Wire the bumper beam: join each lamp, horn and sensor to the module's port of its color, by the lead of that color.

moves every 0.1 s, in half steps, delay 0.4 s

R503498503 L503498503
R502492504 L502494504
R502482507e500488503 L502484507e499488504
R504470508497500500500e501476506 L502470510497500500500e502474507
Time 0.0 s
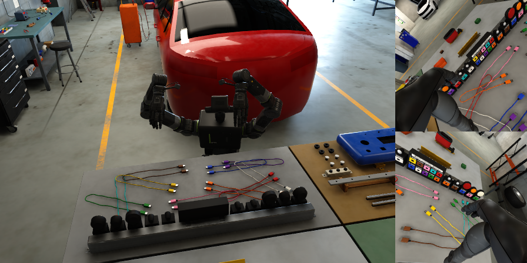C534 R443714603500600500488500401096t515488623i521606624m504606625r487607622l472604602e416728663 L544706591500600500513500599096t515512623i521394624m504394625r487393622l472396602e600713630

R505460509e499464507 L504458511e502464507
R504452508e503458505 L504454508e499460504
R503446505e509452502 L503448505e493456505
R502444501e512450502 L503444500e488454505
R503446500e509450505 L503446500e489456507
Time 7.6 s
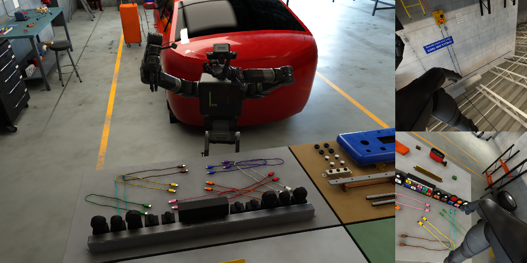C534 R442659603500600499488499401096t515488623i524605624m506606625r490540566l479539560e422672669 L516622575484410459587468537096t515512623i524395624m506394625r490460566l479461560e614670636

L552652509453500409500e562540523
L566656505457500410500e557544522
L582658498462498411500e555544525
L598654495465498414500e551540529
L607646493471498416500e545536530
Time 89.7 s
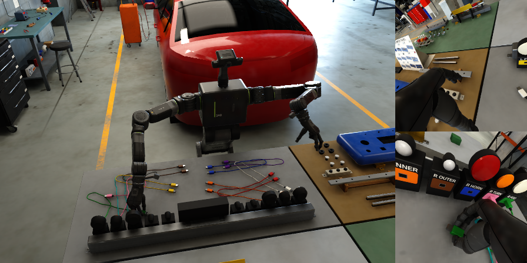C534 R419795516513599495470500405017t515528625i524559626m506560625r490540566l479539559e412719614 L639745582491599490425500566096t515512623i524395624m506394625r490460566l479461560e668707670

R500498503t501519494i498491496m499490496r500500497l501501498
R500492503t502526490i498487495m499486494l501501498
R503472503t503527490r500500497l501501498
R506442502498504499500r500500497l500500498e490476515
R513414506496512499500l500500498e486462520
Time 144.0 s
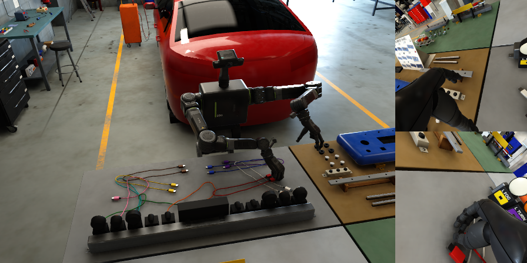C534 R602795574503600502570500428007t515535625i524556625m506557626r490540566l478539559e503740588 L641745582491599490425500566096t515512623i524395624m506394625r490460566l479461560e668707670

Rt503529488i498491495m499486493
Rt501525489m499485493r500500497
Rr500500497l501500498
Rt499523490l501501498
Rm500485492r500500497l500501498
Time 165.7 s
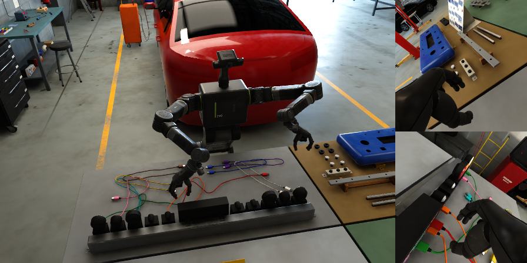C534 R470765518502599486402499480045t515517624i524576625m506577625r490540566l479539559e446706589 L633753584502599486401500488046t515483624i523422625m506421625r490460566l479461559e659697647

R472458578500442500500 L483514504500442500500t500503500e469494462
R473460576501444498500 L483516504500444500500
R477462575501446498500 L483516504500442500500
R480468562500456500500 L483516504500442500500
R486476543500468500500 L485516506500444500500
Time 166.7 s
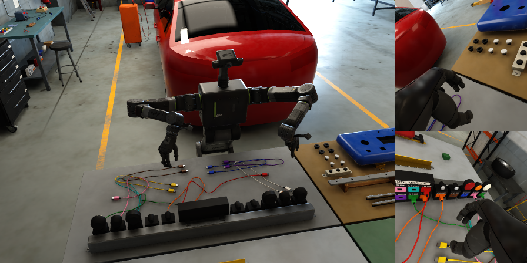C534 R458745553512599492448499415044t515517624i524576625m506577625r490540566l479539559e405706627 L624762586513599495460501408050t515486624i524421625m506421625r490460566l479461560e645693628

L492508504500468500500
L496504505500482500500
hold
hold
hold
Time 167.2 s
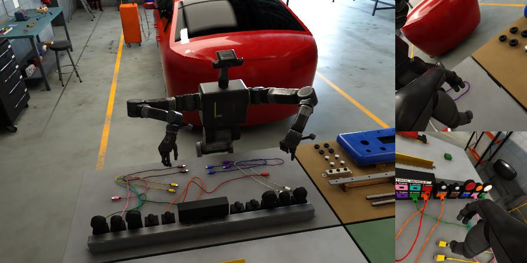C534 R458745554511599493449499414044t515517624i524576625m506577625r490540566l479539559e404706629 L620766587514599502507501400050t515486624i524421625m506421625r490460566l479461560e644697625

hold
R502498501
R503498503 L502496504
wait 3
B500497500
B500487500
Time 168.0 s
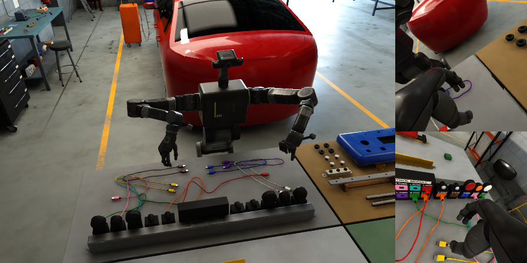C534 R459745554511599493449499414044t515517624i524576625m506577625r490540566l479539559e405706629 L620766587514599502510501401050t515486624i524421625m506421625r490460566l479461560e645697626

B500473500
B500460500
L486494499 B500451499
B500447499
B500448500
B499454500
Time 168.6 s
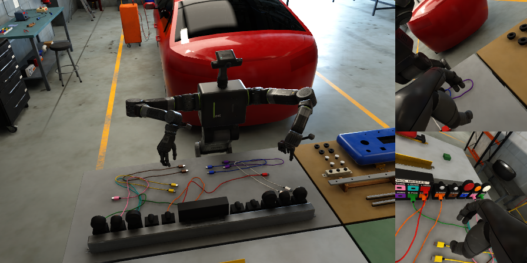C534 R455744553510599493449499414044t515517624i524576625m506577625r490540566l479539559e399706628 L617767587513599502510501401050t515486624i524421625m506421625r490460566l479461560e639697625

B499464500
B500476500
B500490500
hold
hold
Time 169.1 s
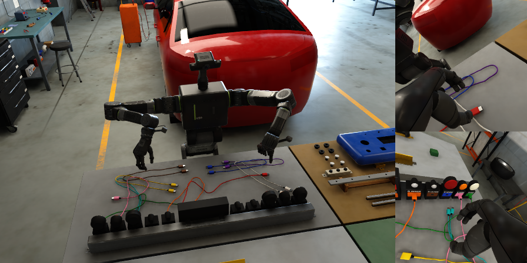C534 R425745548512599493449500414044t515517624i524576625m506577625r490540566l479539559e372706624 L587766582514599502510501400050t515486624i524421625m506421625r490460566l479461560e613697621

hold
hold
hold
hold
hold
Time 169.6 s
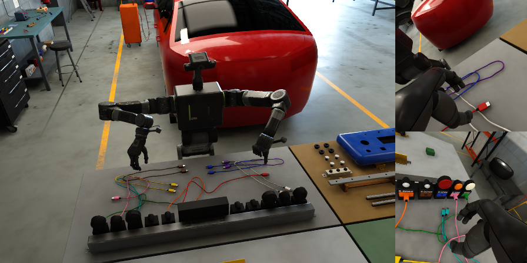C534 R421744548511599493449499414044t515517624i524576625m506577625r490540566l479539559e367706622 L583766582514599502510501400050t515486624i524421625m506421625r490460566l479461560e607697620

hold
L509510502499504502500t500497500i500502500m500501500
L513524503499510504500t500492500i500508500m500507500
L520538504501516506500t500488500i500512500m500511500
L527548505501522506500t500489500i500512500m500511500
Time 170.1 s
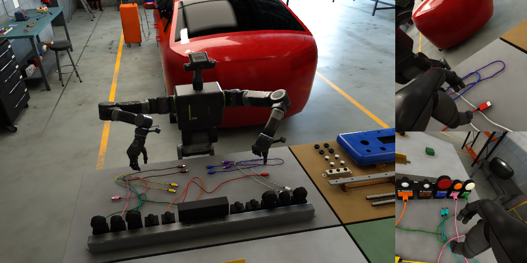C534 R420745548511599493449500414044t515517624i524576625m506577625r490540566l479539559e366706623 L582766581514599502510501400050t515486624i524421625m506421625r490460566l479461560e606697620

L529554506499524507500t500496500i500502500m500501500r500500499l500500499
L527556505499524507500t502479494i499510497m500509497r500500497l500500498
L529554503501524508500t500499500i500502500m500503500r500500499l501500500
L529554503501522508500t501492498i500505499m500505499l501500500
L523548504501518506500t502479491i498513496m500511496r500500499l501500498
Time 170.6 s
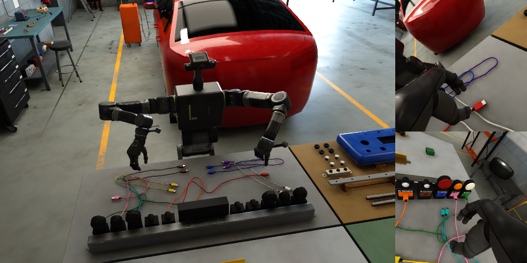C534 R420745548511599493449499414044t515517624i524576625m506577625r490540566l479539559e366706623 L586774582511599501499501400029t515475624i524432625m506431625r490460566l479461560e608701620

L513542503500512503500t500499500i500501500m500501500r500500501l500500501
L506534502t501488496i499506498m500507498r500500499l500500499
L502526501t499517506i501491503m500493504r500500502l500500502
L500520503i501493502r500500501l500500501
L500514503
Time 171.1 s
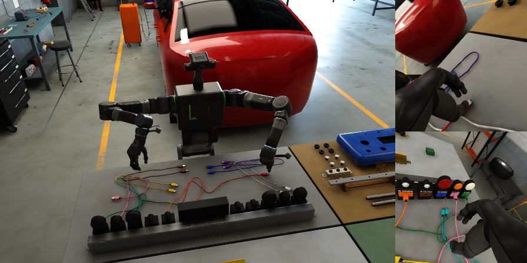C534 R420745548511599493449499414044t515517624i524576625m506577625r490540566l479539559e366706623 L592788582504600500479501402007t516461621i523440624m506438623r490460565l479461559e610708620

L502508501
Lm500499500
hold
Lt499502500
L502500501500502500500
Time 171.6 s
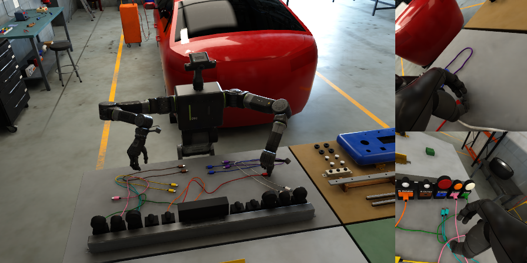C534 R420745548511599493449499414044t515517624i524576625m506577625r490540566l479539559e366706623 L593795582504600500477501403019t515469624i523436625m506436625r490460566l479461560e609712619

hold
hold
Lt500497500i500505500m500505500
Lt500496500
L500502503i500505500m500505500
Lt500496500i500505500m500505500
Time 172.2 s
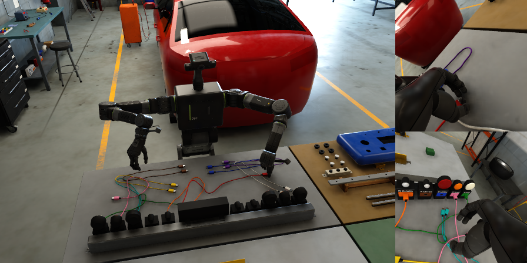C534 R420745548511599493449499414044t515517624i524576625m506577625r490540566l479539559e366706623 L593795582504600500476501403020t515471624i524435625m506436625r490460566l479461560e609712619

Lt500496500i500505500m500505500
Lt500496500i500505500m500505500
Lt500497500i500506500m501500500
L502502501t499500500i500505500m500499500
Lt500490497i499504498m500505498r500500499l500500499e495494496
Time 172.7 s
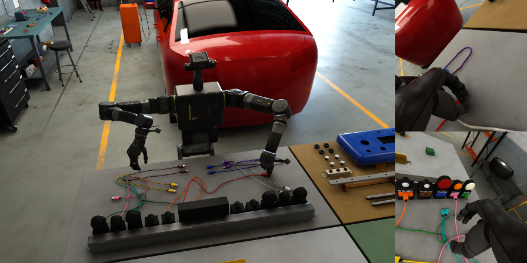C534 R420745548511599493449499414044t515517624i524576625m506577625r490540566l479539559e366706623 L593795582504600500476501403010t515467624i524442626m506442625r490460566l479461560e609712619

Lt501481493i498507496m499510495r500500497l501500497
Lt503473489i497509495m499514493
Li498507496m499514493r500500497
Lt501477490m499515493r500500497l501500497
hold
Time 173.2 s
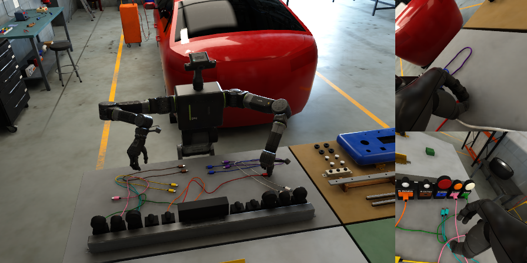C534 R420745548511599493449499414044t515517624i524576625m506577625r490540566l479539559e366706623 L593795582504600500476501403003t516465624i523450625m506444625r490460566l479461559e609711619

L502502501m497514494r500500497
Li499505498r500500497l500500498
hold
Lt498480491i499505498m500515492r500499497l500499498
L499498502
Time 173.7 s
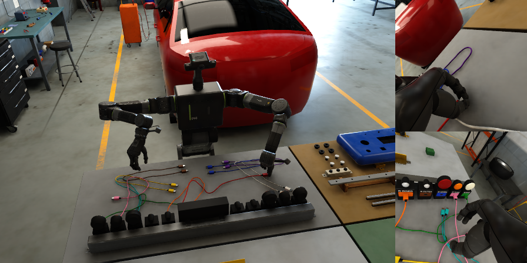C534 R420745548511599493449499414044t515517624i524576625m506577625r490540566l479539559e366706623 L593795582504600500476501403000t518463624i522452622m509444625r490460561l479461555e609711619

L499492502
L501486508t497480491m504513493r499499499l500499499
L504482524
L505486538
L506492549t495479491i499505498r500498499l500499499
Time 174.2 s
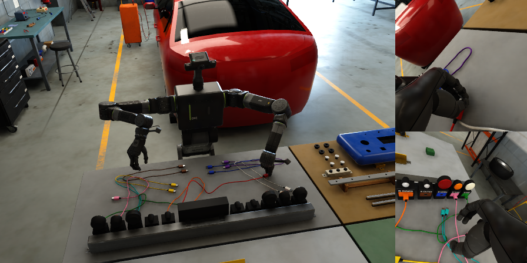C534 R420745548511599493449499414044t515517624i524576625m506577625r490540566l479539559e366706623 L593795582504600500476501403000t518460623i522452623m501447624r491459557l479460552e609711619

L508500550i500501500
L507506539i499503499
L504512524
L501512508
L500508503t499478491m495518490
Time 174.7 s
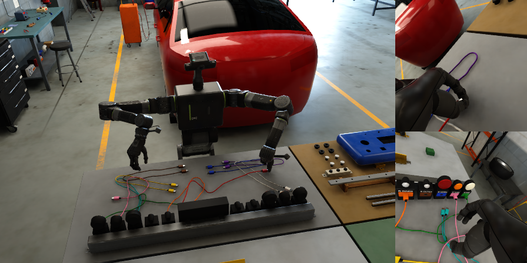C534 R420745548511599493449499414044t515517624i524576625m506577625r490540566l479539559e366706623 L594793590504600500476501403000t517462624i521456621m510443626r490458556l478459551e613709624

L500504500
hold
Lt500477490i500501499m495517491
hold
Lt500482493m495514493
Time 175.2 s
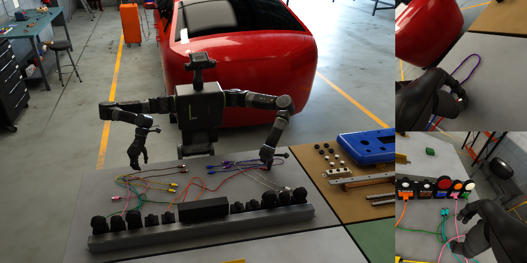C534 R420745548511599493449499414044t515517624i524576625m506577625r490540566l479539559e366706623 L594795594504600500476501403000t515462624i521457621m510443626r490457556l478458551e616709627

L500500500t500494498i500501500m498505498
Lt500501500i500499500m501500500
L500496500t500501500i500499500m502499500
L502492501t499502500i500497500m501498500
L502484501t499502500i500497501m501498500
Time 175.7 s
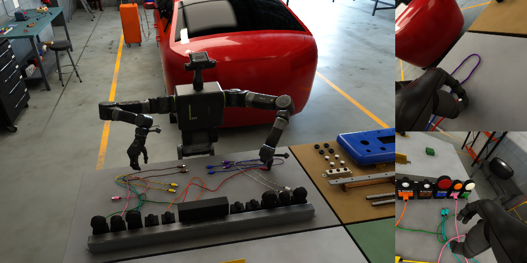C534 R420745548511599493449499414044t515517624i524576625m506577625r490540566l479539559e366706623 L594795594504600500476501403000t516462624i521457621m509443626r490457556l478458551e616710627

L497474500498496499500t499505500i500491502m500494499r500501501l500501501
L486462501498488496500t499510500i501483503m498490499r500501502
L474456500498478493500t500514500i502477503m498487499r500502506l501502505
L463452498499468489500t500514500i502478503m498488500r500501504l501501504
L457452498500464487500t500508500i502485501m498492500r500503504
